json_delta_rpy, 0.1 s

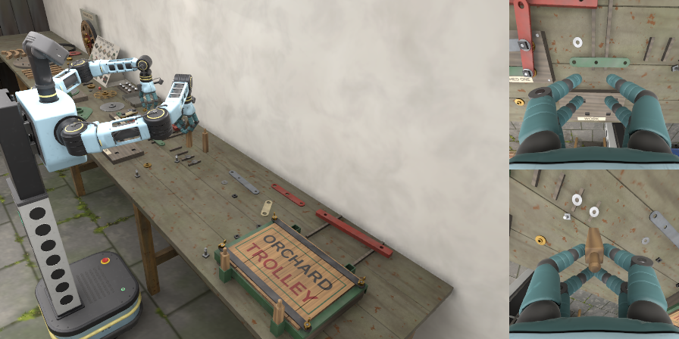R 546 -142 1033, 0 0 -100, 56 -83 0, 16, tips 18 -16 131, 19 16 131, -19 5 127, -19 -6 127. L 546 240 1016, 0 0 -100, 3 -100 0, 33, tips 19 24 131, 19 -25 131, -19 -24 131, -19 24 131. Base. Camera -201 -1525 1797, 54 65 -53, 78 -62 3

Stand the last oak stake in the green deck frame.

{"right": {"grip": 0.01}, "left": {"grip": 0.30}, "base": {"forward": -0.1, "left": -31.2, "turn_left": 0.0}}
